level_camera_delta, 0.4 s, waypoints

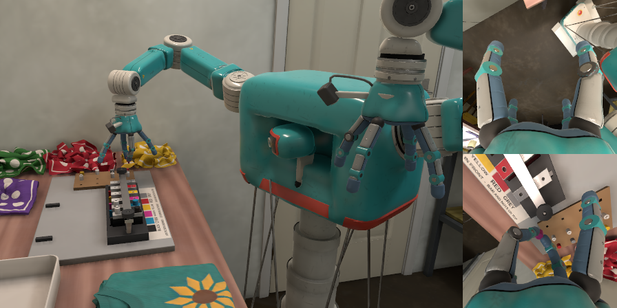R -290 371 1123, 0 100 -1, -52 1 85, 6, tips 0 -10 122, 79 0 120, 0 10 123, -81 0 119. L 216 187 524, 0 100 -1, -64 1 77, 126, tips 0 73 123, 73 0 123, 0 -73 123, -73 0 123. Base. Camera 488, 1 30 95, 100 -3 0

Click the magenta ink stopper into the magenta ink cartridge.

R531498401500501500494t500520486i495500502m500472478r505500503 L500500500501500500500
